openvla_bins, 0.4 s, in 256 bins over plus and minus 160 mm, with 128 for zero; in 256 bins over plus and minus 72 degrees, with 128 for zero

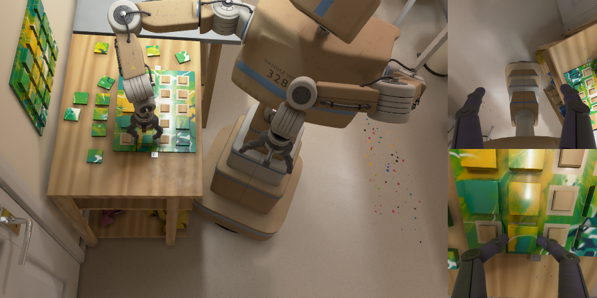R -278 -46 1433, -14 43 89, 99 2 14, 45, tips 0 -31 146, 0 30 146. L 122 32 1162, -13 43 89, -92 -40 6, 126, tips 0 75 146, 0 -74 147. Base. Camera 1328, 14 -43 -89

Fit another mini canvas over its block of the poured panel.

127 131 133 128 128 128 60 128 128 128 128 128 128 128 128 128 128 128 128 255 128 128 128 128 128 128 128 128 128
